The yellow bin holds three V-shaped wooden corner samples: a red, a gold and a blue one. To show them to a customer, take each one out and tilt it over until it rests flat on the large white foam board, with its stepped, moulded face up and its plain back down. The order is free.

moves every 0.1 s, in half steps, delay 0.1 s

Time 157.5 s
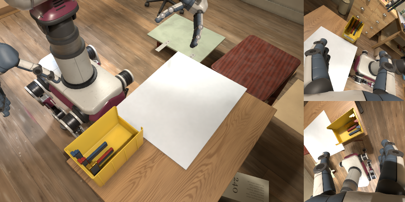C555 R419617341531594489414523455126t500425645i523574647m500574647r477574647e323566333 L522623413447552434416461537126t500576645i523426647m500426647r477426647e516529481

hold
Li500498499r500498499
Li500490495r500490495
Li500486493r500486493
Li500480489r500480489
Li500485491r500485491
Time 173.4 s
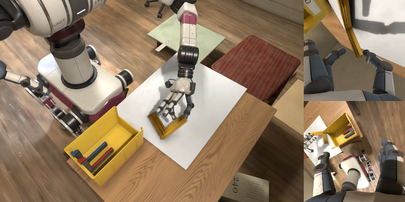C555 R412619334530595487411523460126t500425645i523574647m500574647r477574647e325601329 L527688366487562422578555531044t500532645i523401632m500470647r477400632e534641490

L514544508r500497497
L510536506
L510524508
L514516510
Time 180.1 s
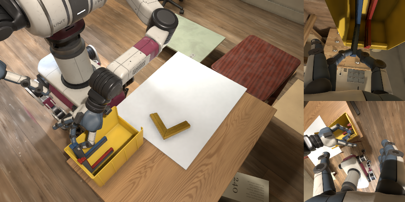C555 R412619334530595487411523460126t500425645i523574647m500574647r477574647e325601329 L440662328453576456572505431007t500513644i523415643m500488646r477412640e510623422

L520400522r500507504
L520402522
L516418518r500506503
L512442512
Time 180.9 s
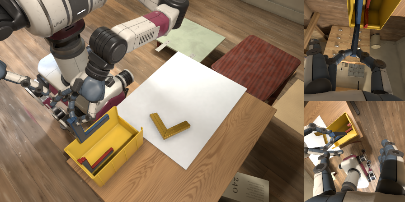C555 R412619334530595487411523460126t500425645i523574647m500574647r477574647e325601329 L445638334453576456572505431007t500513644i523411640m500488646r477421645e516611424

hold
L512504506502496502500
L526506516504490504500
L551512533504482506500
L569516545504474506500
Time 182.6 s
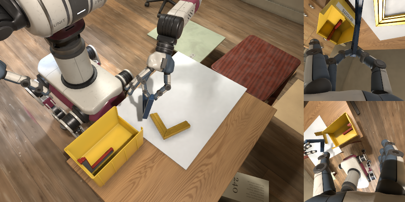C555 R412619334530595487411523460126t500425645i523574647m500574647r477574647e325601329 L504657370477571434595533501007t500513644i523411640m500488646r477421645e541624487

L583542554500470514500e488516582
L577544551498470514500
L563546541498470514500
L545548529498474512500
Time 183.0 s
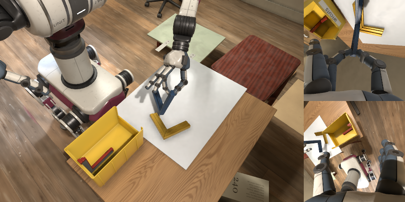C555 R412619334530595487411523460126t500425645i523574647m500574647r477574647e325601329 L522666381485568429588542522007t500513644i523411640m500488646r477421645e539627503

L524548516498478510500
L508544508498480510500
L500532502498484508500
L500520500498490504500
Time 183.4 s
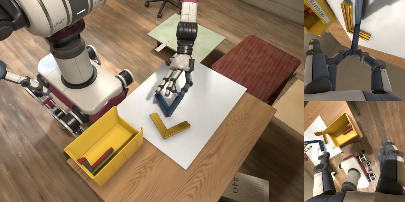C555 R412619334530595487411523460126t500425645i523574647m500574647r477574647e325601329 L526675384491566426580550535007t500513644i523411640m500488646r477421645e536631506

L500510500
hold
hold
hold
L500500500t500487495m500522490
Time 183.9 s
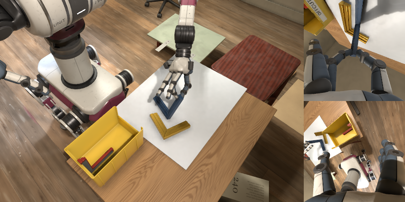C555 R412619334530595487411523460126t500425645i523574647m500574647r477574647e325601329 L526677384493566425578551537007t500513644i523411640m500488646r477421645e536632507

L502502500t500499500m500501500
L506504504t500502500m500499500
L508506506500500502500t500503500m500498500
L508508508t500503499m500497499
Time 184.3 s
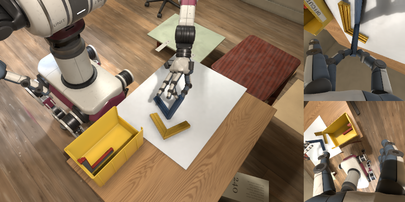C555 R412619334530595487411523460126t500425645i523574647m500574647r477574647e325601329 L527678384492566425578551536012t500515645i523411640m500486647r477421645e536632507

L510510508t500508500i500496497m500492500r500493497
L516516510t500516500i500491494m500485500r500486492
L522524514498500500500t500514500r500482489
L526534516t500510500i500495496r500485489
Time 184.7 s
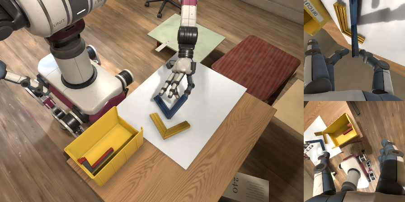C555 R412619334530595487411523460126t500425645i523574647m500574647r477574647e325601329 L531681387492565425578551536035t500527645i523406636m500474647r477409638e536631509

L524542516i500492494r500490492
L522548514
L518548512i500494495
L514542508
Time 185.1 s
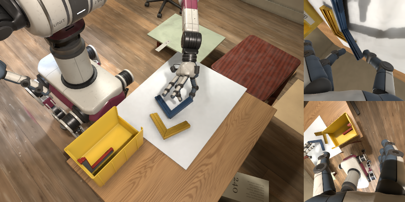C555 R412619334530595487411523460126t500425645i523574647m500574647r477574647e325601329 L535691389492565424578552536043t500532644i523399630m500470647r477403634e535633510

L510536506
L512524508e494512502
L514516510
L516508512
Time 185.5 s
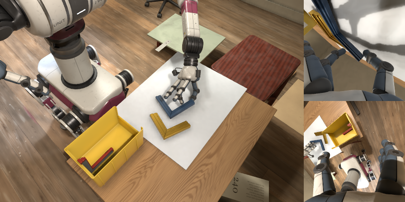C555 R412619334530595487411523460126t500425645i523574647m500574647r477574647e325601329 L538697391492565424578552536044t500532644i523397629m500470647r477403634e534635511

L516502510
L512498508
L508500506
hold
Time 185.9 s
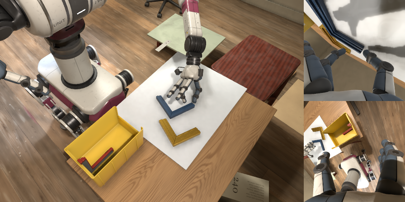C555 R412619334530595487411523460126t500425645i523574647m500574647r477574647e325601329 L540697393492565424578551536044t500532644i523397629m500470647r477403634e534634512

hold
hold
L500484504502502498500t500492500m500508500r500495495
L500468506502508496500t500489500m500512500
L494448504502514494500t500492500m500508500
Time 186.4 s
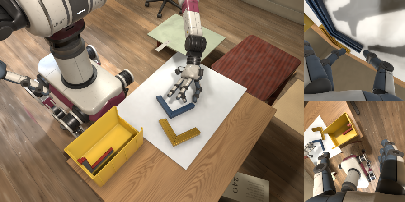C555 R412619334530595487411523460126t500425645i523574647m500574647r477574647e325601329 L541695394492566425579550535037t500529645i523397629m500473647r477402634e534632513

L482438496502520492500t500493499i500501501m500511497r500496497
L460444473504524490500t500498500i500501500m500503500r500495496
L439456451504526488500t500495499m500508498
L427462437502526488500t500486495i500503502m500519492r500501501e515508440
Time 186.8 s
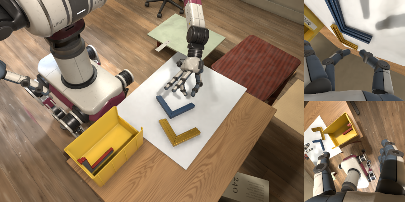C555 R412619334530595487411523460126t500425645i523574647m500574647r477574647e325601329 L534683391485568428586544524020t500522644i523399631m500483646r477399631e537628509

L423464435502526490500t500499500i500497498m500502500r500499499e513510432
L421466433502526490500t500493498i500498498m500508497r500501501e511508424
L421468433500526490500t500505503i500493494m500488505r500498498
L421470433500528490500i500496496
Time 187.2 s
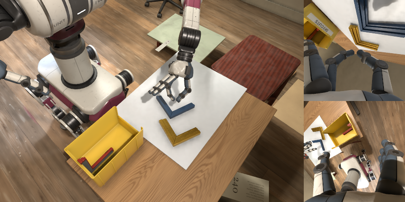C555 R412619334530595487411523460126t500425645i523574647m500574647r477574647e325601329 L518676377477570433593537507004t500515642i523402633m500493643r477400631e539630493

L423470431500528490500
L421472431500528492500i500498498r500497497
L421474433498528492500
L421476433498528492500e486498406
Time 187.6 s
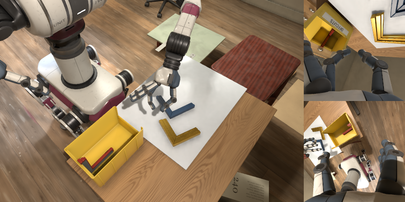C555 R412619334530595487411523460126t500425645i523574647m500574647r477574647e325601329 L503671365470572437595531490018t500519645i523398630m500483646r477400631e539629478

L419476432498528492500e480498404
L419478430498528492500e474492403
L421480431496528492500e468488405
L421480431496528492500e462488407
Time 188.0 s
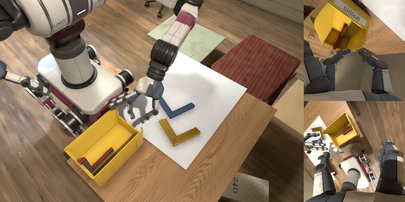C555 R412619334530595487411523460126t500425645i523574647m500574647r477574647e325601329 L486666350462573444592525470019t500519645i523397629m500483646r477400631e535628458

L419482430496528494500e456490409
L419484430496528494500e450490411
L421486433494528494500
L429496439494526494500
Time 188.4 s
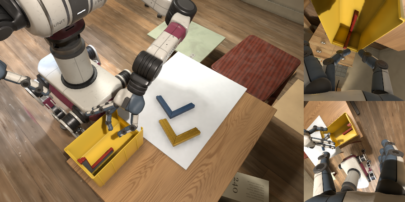C555 R412619334530595487411523460126t500425645i523574647m500574647r477574647e326601329 L466662334453574452584519449019t500519645i523397629m500483646r477400631e522625434

L437508447494526494500
L451524459492524496500
L463534469494522498500
L476530480496516498500
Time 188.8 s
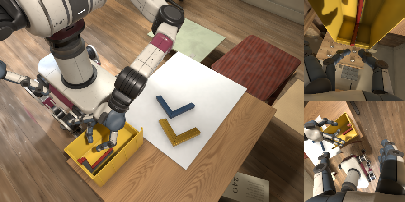C555 R412619334530595487411523460126t500425645i523574647m500574647r477574647e325601329 L453665325447574458573514433019t500519645i523397629m500483646r477400631e510626423

L486520488496510498500
hold
hold
L500500500
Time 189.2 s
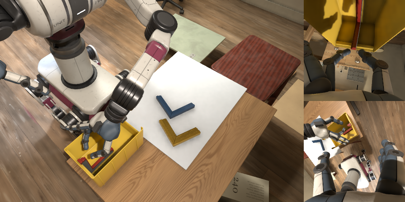C555 R412619334530595487411523460126t500425645i523574647m500574647r477574647e325601329 L450668322445573460568512428019t500519645i523397629m500483646r477400631e507627421

hold
hold
L492508496
L486516492
L482520490
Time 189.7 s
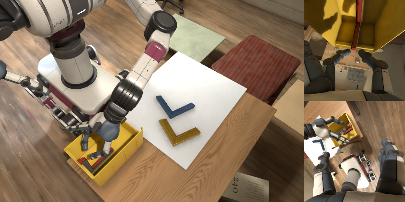C555 R412619334530595487411523460126t500425645i523574647m500574647r477574647e325601329 L449670322445573460568512428019t500519645i523397629m500483646r477400631e506628420

L484522488
L484520488
L486518490
L490514492
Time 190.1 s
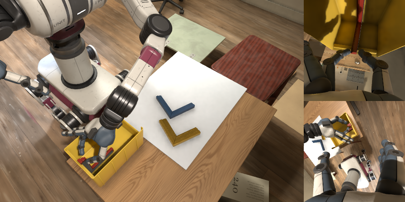C555 R412619334530595487411523460126t500425645i523574647m500574647r477574647e325601329 L446674319445573460568512428019t500519645i523397629m500483646r477400631e502629418

L494510496
L496504498
hold
hold
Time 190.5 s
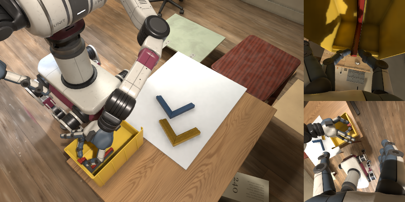C555 R412619334530595487411523460126t500425645i523574647m500574647r477574647e325601329 L445675319445573460569512428019t500519645i523397629m500483646r477400631e500630418

hold
Lt500495500m500505500r500498498
hold
Lt500495500m500505500
Lt500495500m500505500r500497497
Lt500495498i500501501m500508497
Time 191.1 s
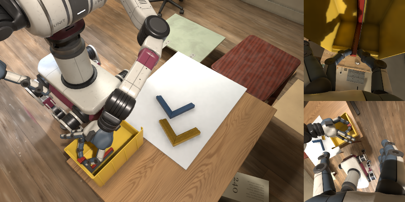C555 R412619334530595487411523460126t500425645i523574647m500574647r477574647e325601329 L445675319445573460569512428011t500515645i523397629m500486647r477401632e500630418

Lt500485493i500505505m500524488r500500499
Lt500476487i500506505m500536477r500503502
Lt500474485i500506505m500538475r500505504
L502494502t500474485i500506505m500539474r500504503
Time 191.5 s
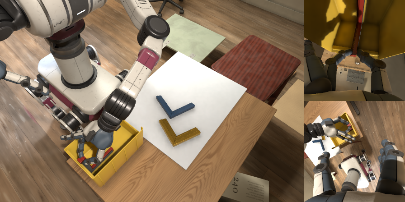C555 R412619334530595487411523460126t500425645i523574647m500574647r477574647e325601329 L445675319445573460569512428007t500513644i523403634m500488646r477407637e500630418

L504482504t500475486i500506505r500503502
L508458508i500507505r500502501
L512434514r500501500
L516414520
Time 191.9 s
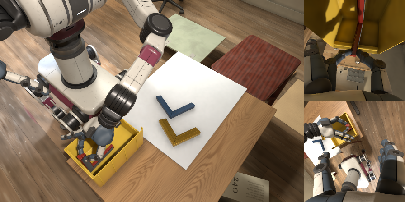C555 R412619334530595487411523460126t500425645i523574647m500574647r477574647e325601329 L446667320445573460569512428007t500512644i523410639m500487646r477414642e504626419

L520402524i500504502r500497498
L520398524i500504503
L518402524i500505503
L516418520
